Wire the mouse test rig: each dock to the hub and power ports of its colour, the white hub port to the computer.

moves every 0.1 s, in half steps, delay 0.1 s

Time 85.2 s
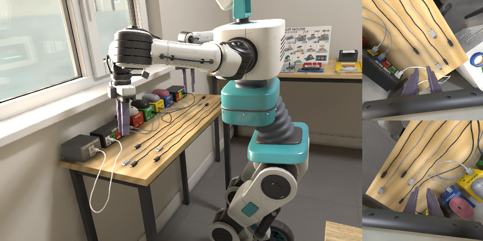C521 R501598612499599512400500494025e560537649 L439597486490599493556500417025e469518422

R529510503500536500500 L507506454500464500500
R529514503500536500500 L507510454498464499500
R527518502498536499500e517498504 L507516457498464499500
R524520502498536499500 L506522461499464502500e516510477
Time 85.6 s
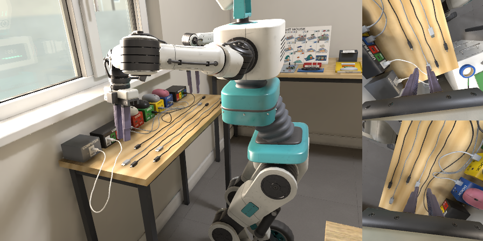C521 R507600613502599512402499522025e564538650 L440599476493599491577500436025e474521415

R523520501500536500500 L506528464499464502500e513508485
R517516501500528500500 L505522475500472500500
R510508500 L502512488
hold
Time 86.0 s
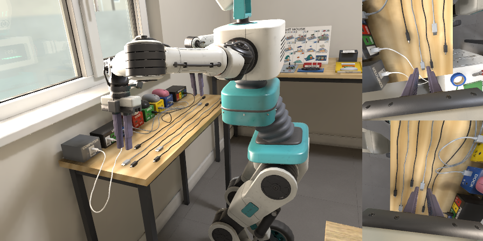C521 R511604613505599511410500543025e568538651 L442603470495599489589500455025e477523410

R500500500
hold
R500512500500500500497 L500512500500498500500
R500536500500502500500 L500536500
R500548500 L500548500500498500500
